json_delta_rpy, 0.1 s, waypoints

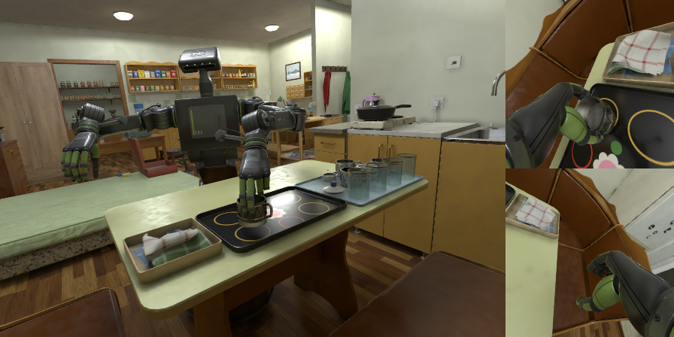R 530 -324 154, 14 0 -99, 99 8 14, 60, tips 15 10 125, 21 84 125, 4 85 126, -12 84 122, -28 87 109. L 679 154 80, -1 0 -100, -98 18 1, 69, tips 15 -6 124, 24 -89 125, 6 -90 125, -10 -43 56, -22 -42 50. Base. Camera 1335 141 328, -97 4 -23, 5 100 -7

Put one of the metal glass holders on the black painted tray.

{"right": {"position": {"x": -0.1, "y": 0.9, "z": 0.5}, "rotation": {"roll": 0.0, "pitch": 0.2, "yaw": 0.1}, "thumb": {"thumb_x": 0.2, "thumb_y": -0.4, "thumb_z": 0.0}, "index": {"index_x": 0.0, "index_y": 0.2, "index_z": 0.0}, "middle": {"middle_x": 0.0, "middle_y": 0.2, "middle_z": 0.0}, "ring": {"ring_x": 0.1, "ring_y": -0.4, "ring_z": 0.0}, "little": {"little_x": 0.1, "little_y": -0.5, "little_z": 0.0}}, "left": {"position": {"x": 14.0, "y": -2.9, "z": -2.7}, "rotation": {"roll": 0.0, "pitch": -0.1, "yaw": -0.1}, "grip": 0.56, "thumb": {"thumb_x": 1.0, "thumb_y": -25.3, "thumb_z": -2.2}, "index": {"index_x": -1.1, "index_y": 12.1, "index_z": -0.1}, "middle": {"middle_x": 0.0, "middle_y": 14.0, "middle_z": -1.4}, "ring": {"ring_x": -0.1, "ring_y": -0.3, "ring_z": -0.2}, "little": {"little_x": 0.6, "little_y": 0.8, "little_z": 0.6}}}
